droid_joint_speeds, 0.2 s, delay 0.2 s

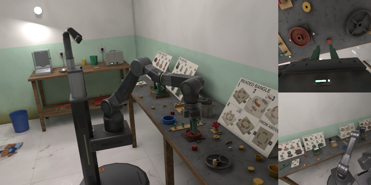R joints 54 52 39 1 86 -47, 406 -591 101, 5 -4 -100, -12 -99 4, 32. Torso joints 314. Base. Camera -61 -1618 688, 19 93 -32, 97 -22 -8

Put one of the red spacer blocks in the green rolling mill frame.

[0.02, 0.06, 0.08, 0.01, -0.14, 0.04, 0.71, 0.000, 0.000, 0.000, 0.00]
